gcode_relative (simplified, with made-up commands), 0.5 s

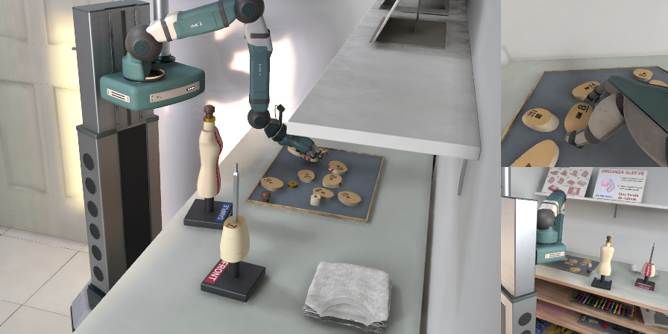R 443 394 35, 0 66 -75, 100 2 1, 42, tips 15 7 124, 15 84 125, 6 44 68. Base. Camera 1542 -1178 861, -60 68 -42, 74 67 3

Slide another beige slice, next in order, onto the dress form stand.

G91 G1 X0.5 Y-0.1 Z9.0 A0.0 B0.0 C0.0 S27.0
